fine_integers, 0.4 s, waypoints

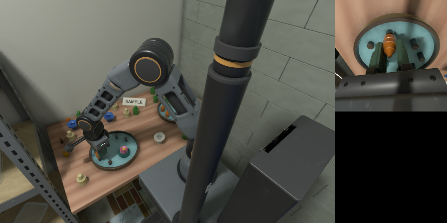R 369 267 62, 1 0 -100, 98 18 1, 22. Base. Camera -175 357 704, 59 -48 -65, -61 -79 4
36871,26673,6238,20102,24038,115,2159,0,0,0

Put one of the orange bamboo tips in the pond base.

36891,26717,4039,20107,24034,110,1202,2,0,4
